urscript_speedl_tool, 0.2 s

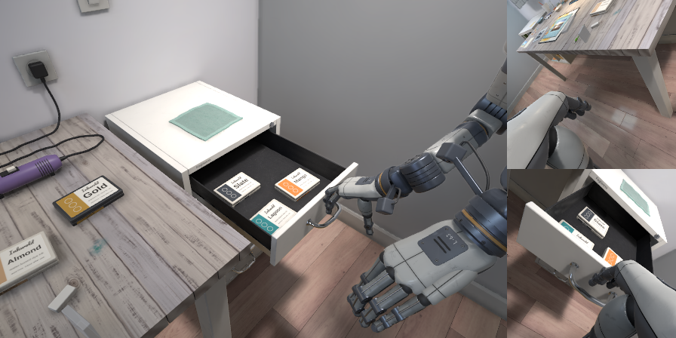R 229 554 488, 0 100 1, -73 0 68, 96, tips 15 -12 123, 21 93 127, 4 106 125, -13 107 122, -28 105 102. L 199 404 218, 0 100 0, 97 0 23, 96, tips 15 12 123, 21 -106 124, 4 -106 125, -13 -107 122, -28 -104 102. Camera 640, 0 63 77, 100 0 0

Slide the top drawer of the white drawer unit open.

speedl(in_tool([0.028, 0.074, -0.171, 0.00, 0.00, 0.00]), a=5) # right
rq_move(0) # right
set_thumb([0.000, 0.000, 0.000]) # right
set_index([0.000, 0.061, -0.011]) # right
set_middle([0.000, 0.000, 0.000]) # right
set_ring([0.000, 0.000, 0.000]) # right
set_little([0.000, 0.000, 0.000]) # right
speedl(in_tool([0.000, 0.000, 0.000, 0.00, 0.00, 0.00]), a=5) # left
rq_move(0) # left
set_thumb([0.000, 0.000, 0.000]) # left
set_index([0.000, 0.000, 0.000]) # left
set_middle([0.000, 0.000, 0.000]) # left
set_ring([0.000, 0.000, 0.000]) # left
set_little([0.000, 0.000, 0.000]) # left
